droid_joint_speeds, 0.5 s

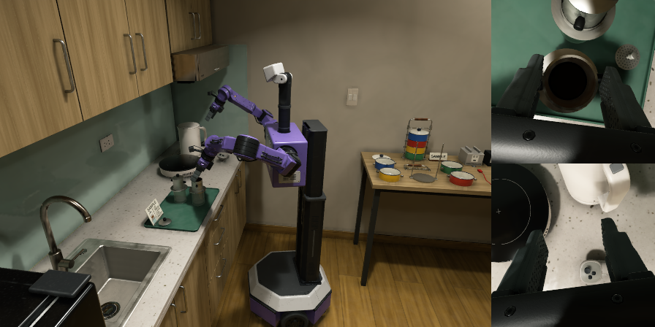R joints 163 92 54 112 36 121 -4, 461 -495 1133, 53 -22 -82, -38 -92 0, 55. L joints 130 37 59 119 67 68 51, 515 86 982, 51 -11 -85, -22 -98 0, 58. Torso joints 685. Base. Camera 325 1631 1705, -4 -92 -39, -100 5 -2

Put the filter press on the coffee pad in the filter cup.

[0.00, 0.00, 0.00, -0.01, 0.01, -0.01, 0.00, 0.41, -0.02, -0.26, 0.16, -0.41, 0.46, 0.22, -0.55, 0.38, 0.000, 0.000, 0.000, 0.000]
